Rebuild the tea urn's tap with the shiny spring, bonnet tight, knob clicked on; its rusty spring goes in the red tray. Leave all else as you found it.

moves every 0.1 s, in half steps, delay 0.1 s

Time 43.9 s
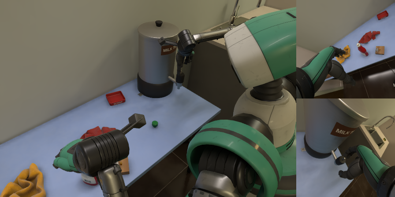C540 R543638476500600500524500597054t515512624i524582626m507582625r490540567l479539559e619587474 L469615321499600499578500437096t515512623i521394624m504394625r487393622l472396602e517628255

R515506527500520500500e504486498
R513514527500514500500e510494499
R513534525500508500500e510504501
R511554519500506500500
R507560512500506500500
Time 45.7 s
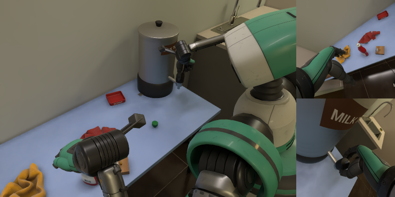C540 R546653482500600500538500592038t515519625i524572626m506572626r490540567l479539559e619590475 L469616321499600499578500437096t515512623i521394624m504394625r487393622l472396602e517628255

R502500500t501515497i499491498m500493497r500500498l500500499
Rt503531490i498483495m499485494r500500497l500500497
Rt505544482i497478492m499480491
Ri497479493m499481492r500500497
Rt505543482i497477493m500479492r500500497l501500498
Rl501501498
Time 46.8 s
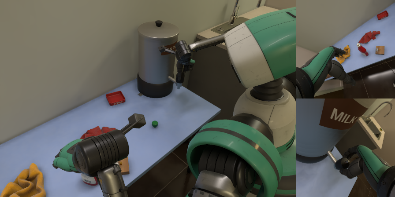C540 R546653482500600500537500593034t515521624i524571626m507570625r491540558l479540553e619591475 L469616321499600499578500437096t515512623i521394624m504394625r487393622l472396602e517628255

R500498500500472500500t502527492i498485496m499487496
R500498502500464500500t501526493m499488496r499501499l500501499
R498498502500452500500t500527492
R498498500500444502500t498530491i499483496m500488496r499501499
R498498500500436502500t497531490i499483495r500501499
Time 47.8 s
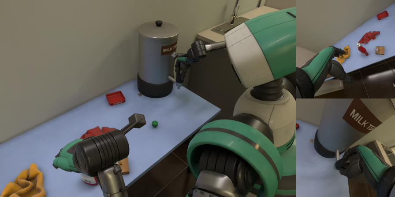C540 R546653483500600501474499596034t515520624i525570626m505569625r490543556l478542551e637595473 L469616321499600499578500437096t515512623i521394624m504394625r487393622l472396602e517628255

hold
Rt501529492i497485496
Rt500515497i498492498m500493498
Rt500501500i501500500m500499500
Rt500499500i501501500m500501500
Rt500499500i501502500m500502500
Rt500499500i500502500m500502500
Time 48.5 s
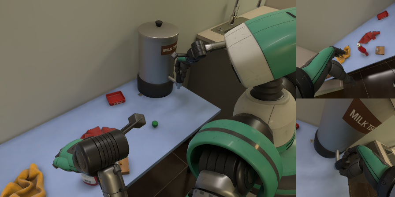C540 R546653483500600501474499596040t515517625i525572626m506572626r490543556l478542551e637595473 L469616321499600499578500437096t515512623i521394624m504394625r487393622l472396602e517628255

Rt500498500i500503500m500503500
Rt500498500
Ri500502500r500500501
R502500500498520500500t500501500i499501500r500499502l500500503e484488505
R502500500498554500500t500503500i499500500r500498506l501498505
R500498498500584500500r500499504l501497505
R498498496500594500500l501498505
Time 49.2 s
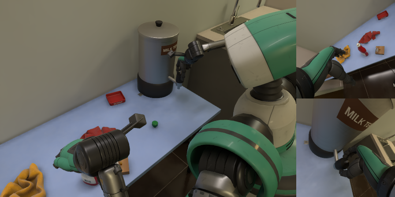C540 R546653483500600500504500600042t514518625i524575626m506574626r490541561l479540555e629592474 L469616321499600499578500437096t515512623i521394624m504394625r487393622l472396602e516629255

R512498497500576500500r500500502l500499503
R534498498500542500500
R538498490r500500502l500500501
R519500477r500500502
R485500475r500500502e472488499
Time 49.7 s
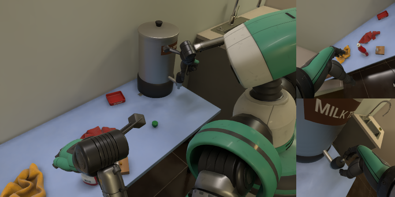C540 R552653480499600501538500592041t515518625i524575626m506574626r490541563l478539558e624592475 L469615321499600499578500437096t515512623i521394624m504394625r487393622l472396602e516629255

R459500488m501500500r500500502l500500501
R448498509
R447500521i500493499r500499501
R461500528i499491499m500496499r500499501
R486500533m500493498l501500500
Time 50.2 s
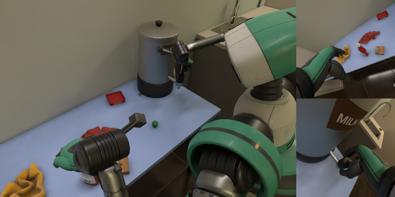C540 R542653483500600500539500592043t515519625i524574625m506579626r490540565l478539559e614589475 L469616321499600499578500437096t515512623i521394624m504394625r487393622l472396602e517629255

R515500527i500499500m500494498
R541500512500500500500i500501500m500498499
R552500491m500501500
R553500479t497504499
R539500472t496510499
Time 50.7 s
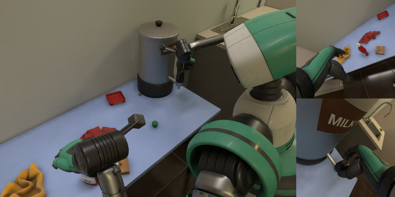C540 R549653483500600500538500592047t516512625i524574625m506574625r490540566l479539559e622591475 L469616321499600500578500437096t515512623i521394624m504394625r487393622l472396602e517629255

R512502465t497510499
R482500471t499505500
R459500486t501500500
R450498507t501498500
R447500521
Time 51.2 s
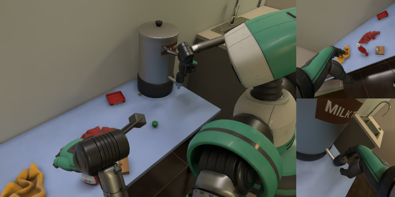C540 R546653480500600501539499592044t515521624i524581626m506578625r490540566l479539559e618590475 L469616321499600499578500437096t515512623i521394624m504394625r487393622l472396602e516629255

R461500528i500491499
R486500533i500494499m501493499e494492498
R515498527i500499500m501493499e520496499
R539498514m500498500
R552500493
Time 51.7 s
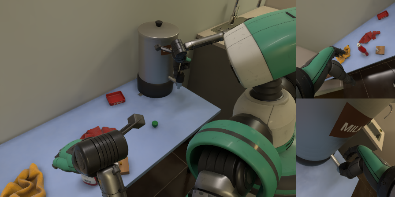C540 R544653486500600500538500592042t518516624i524573625m507573625r490540566l479539559e618590475 L469616321499600499578500437096t515512623i521394624m504394625r487393622l472396602e517628255

R555502479i500501500m500501501
R541502470t495509499
R512502465t496511499m500501500
R482500471t499504500
R459498486t500500501
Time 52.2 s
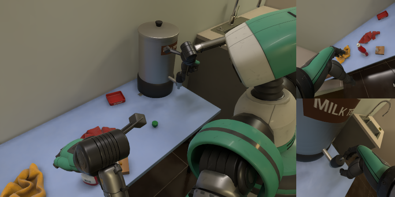C540 R550653479500600500538500592038t514521624i524575625m506574625r490540566l479539559e622591475 L469616321499600499578500437096t515512623i521394624m504394625r487393622l472396602e517628255

R450498507t501498501
R447500521i500493500
R459500528i500490500
R484500535m500493499
R516500529i500499500m500493499
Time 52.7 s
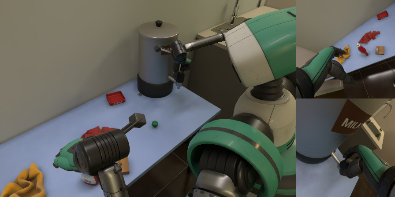C540 R541653484501600500538500592040t515519625i524572626m506576625r490540566l479539559e614590475 L469616321499600499578500437096t515512623i521394624m504394625r487393622l472396602e517628255

R541498512i500502500m500498500
R552498491
R553500477m500501500e548500498
R541500470t495509499m500501500
R514500465t497511498
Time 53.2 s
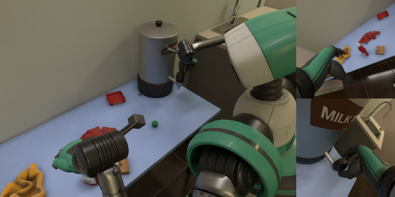C540 R551653482500600501538500592042t515517625i524574626m506574625r490540566l479539559e624591474 L469616321499600500578500437096t515512623i521394624m504394625r487393622l472396602e517628255

R483500473t499504499
R459500488t501500500
R448500507
R447500521i500493499
R461500528t500499500i500491499
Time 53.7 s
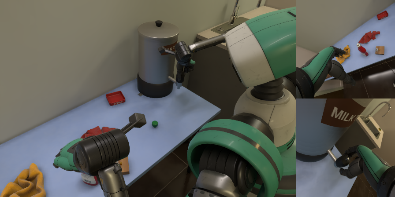C540 R544653481500600501539499592044t515520624i524577626m506580626r490540566l479539559e615590475 L469616321499600499578500437096t515512623i521394624m504394625r487393622l472396602e517628255

R486500533m501493499
R515500527i500499500m500493499
R541500512i500501500m500498500
R552500493m500501500
R553500479
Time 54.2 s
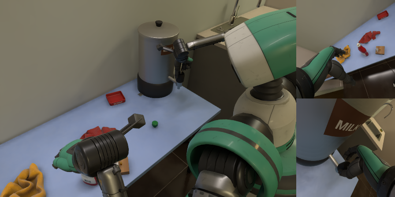C540 R546653485500600500538500592046t519512625i524573625m506573625r490540566l479539559e620591475 L469616321499600499578500437096t515512623i521394624m504394625r487393622l472396602e517628255

R539500470t495509499i500501500m500501500
R514502465t497511499
R484502471t499505500e476488501
R459500486t501500500
R448498507
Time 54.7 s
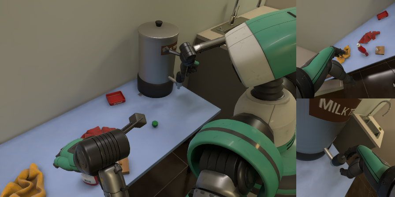C540 R549653479500600501539499592041t514521624i524580626m506574625r490540566l479539559e620590475 L469616321499600499578500437096t515512623i521394624m504394625r487393622l472396602e516629255

R447498521i500494500
R461498528i499490499
R486500533m501493499
R515500527i500499500m500493499
R541500514m500498500
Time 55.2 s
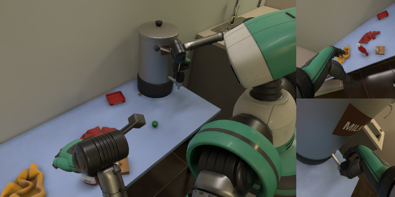C540 R542653485500600500538500592038t515520624i523572625m507574625r490540566l479539559e615590475 L469616321499600499578500437096t515512623i521394624m504394625r487393622l472396602e517629255

R552498493i500502500
R553500479t496503500i500501500m500501500
R539500470t494509500m500501500
R514502465t496511499
R482500471t499504500
